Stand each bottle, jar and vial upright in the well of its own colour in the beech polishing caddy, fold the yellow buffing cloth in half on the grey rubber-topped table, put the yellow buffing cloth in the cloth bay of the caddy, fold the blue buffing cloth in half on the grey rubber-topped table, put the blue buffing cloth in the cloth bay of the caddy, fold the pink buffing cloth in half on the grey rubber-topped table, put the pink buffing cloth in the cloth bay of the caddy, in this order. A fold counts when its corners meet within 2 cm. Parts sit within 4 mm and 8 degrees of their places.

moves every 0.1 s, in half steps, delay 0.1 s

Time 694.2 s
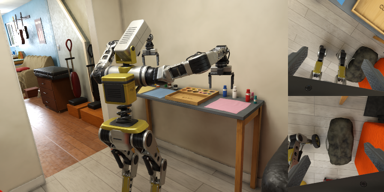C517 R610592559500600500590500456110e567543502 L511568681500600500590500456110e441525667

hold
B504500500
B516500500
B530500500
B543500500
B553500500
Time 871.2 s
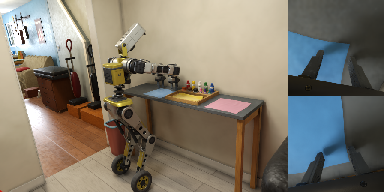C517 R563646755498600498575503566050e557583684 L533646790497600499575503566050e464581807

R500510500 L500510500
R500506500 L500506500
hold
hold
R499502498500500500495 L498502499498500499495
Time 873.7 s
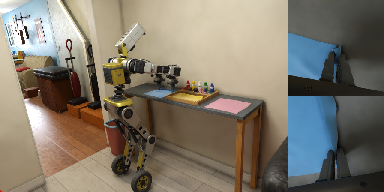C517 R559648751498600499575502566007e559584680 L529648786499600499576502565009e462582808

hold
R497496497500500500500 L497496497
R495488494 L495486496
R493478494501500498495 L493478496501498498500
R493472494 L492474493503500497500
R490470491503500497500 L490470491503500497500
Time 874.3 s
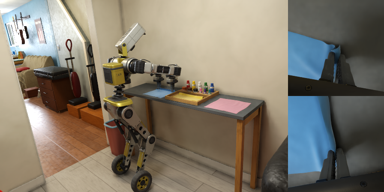C517 R558646750499600499575502566003e559583679 L528646785499600499575502566009e461581809

R487470488506500495500 L489468488503500497500
R484470485506500495500 L482470484506500495500
R478470481504500493500 L478470481506500493500
R475470478507500492500 L475470478507500492500
R472472475509500492500 L471472473507500492500
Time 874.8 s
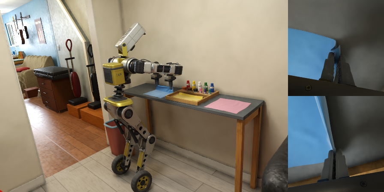C517 R554637747504600503575495566003e562579673 L523637781504600503575495566009e457577812

R469478472509500492500e509484469 L467476471509500490500
R467482470509500490500e507488471 L465482469509500490500
R463488468510500488500 L463488468509500490500
R464494467510500488500 L464494467510500488500
R464502467510500488500 L462502466510500488500
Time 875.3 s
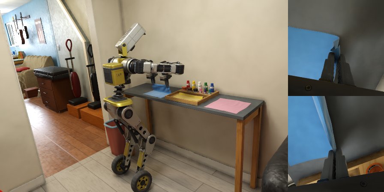C517 R545631739513598512574482565003e563577665 L514631773514598512574482565009e452575814

R465508469509500490500 L463508468509500490500
R469514472507500490500 L467514471509500492500
R472520473507500490500 L469520472509500492500
R474524476507500492500 L474524476509500492500
R477524479506500493500 L476526481506500493500
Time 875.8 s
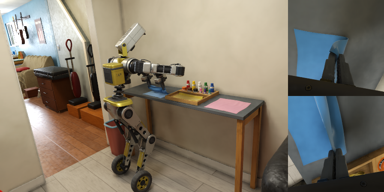C517 R536634731523595521572469562003e563580659 L505634765524595520572469562007e452578814

R482526484506500493500 L480526484506500495500
R487528488504500495500 L484526485506500495500e510514493
R489526488503500497500 L488526490
R490524493 L492524493502500499500
R493522494501500498500 L493522494
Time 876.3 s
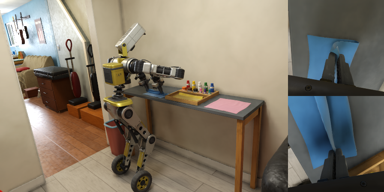C517 R531641726528593525570462561003e562585658 L500641760529593525570462561007e454583812

R497518497501500498500 L495518496501500498500
L498510499
R500502500
hold
L500500500
R500500500501500498513 L500500500500500500509
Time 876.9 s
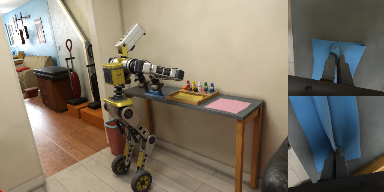C517 R530645725529592526570461561003e561588657 L499645759530592525569461560007e454585811

L500498500
R500498500500500500516 L500496500500500500523
R500494500 L500494500
R500492500500500500510 L498494499500500500510
R499492498 L497494497
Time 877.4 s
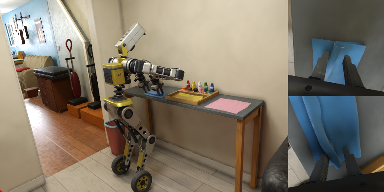C517 R530644725529592526569461560030e561587657 L499644759530592526569461560030e454585811

R497492497 L497492497
R495486494498500501500 L495486494499500504500
R493478494496500505500 L493476494496500505500
R490462493493500510500e507472504 L492462491491500510500
R490452491488500513500 L492452493488500513500
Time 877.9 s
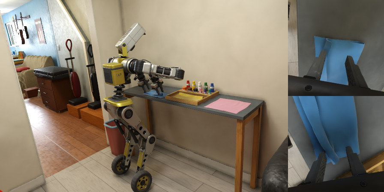C517 R529640724528593524570463561040e562586657 L497640758528593524570463561040e455583812

R501458498485500516500 L498458499487500515500
R513472506484500518500 L508472509487500517500
R519480512484500518500 L516480515484498518500
R521484514485500516500 L520484518484500518500
R521486514485500516500 L522486519485500516500
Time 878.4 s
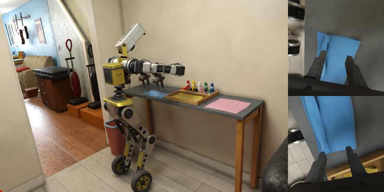C517 R530631724513598512574483565040e564578659 L498630759513598512574482565040e453577814

R521486513487500517500 L520486516485500514500
R516488511490500512500 L513490512488500511500
R510494507494500507500 L508494509493500508500
R505498504497500503500
L502498501
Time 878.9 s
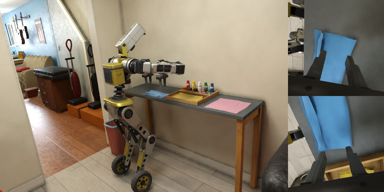C517 R535627728500600501575499566040e564576661 L502627763500600500575500566040e452575815

hold
hold
R499510498498500501495 L498510499498500501496
R499524496497500503483 L494524500497500503484
R498542493494500505500 L489544501496500505500
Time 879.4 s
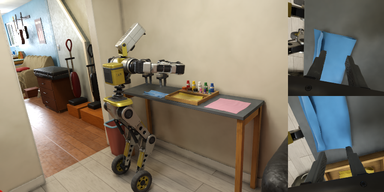C517 R535628728499600500575501566036e564576662 L502628763500600500575501566036e452576814

R497558489494500507493 L485558500494500507492
R496564491494500507500 L485562500494500507500
R500558494496500505500 L489558501494500505500
R499542498499500504500 L494544500497500503500
R501528498 L496528499
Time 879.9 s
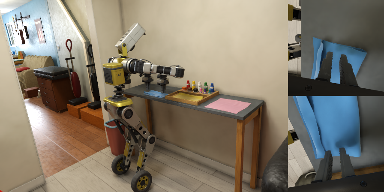C517 R534643725494600495575508566016e562584661 L499643763494600495575508565016e449583814

R498518499 L501518498
R500512500 L502514501
R500506500
R500502500500500500506 L498502499500500500505
R499502498
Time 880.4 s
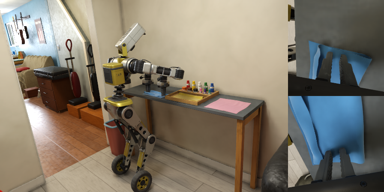C517 R534647725493600495575509565016e562586660 L499647763493600495575509565016e449586813

R499500498500500500510 L496502499500500500504
R497500495
R497502495500500500506 L496502499500498500504
L494500498
R497500497498500499507 L494502498499500502505
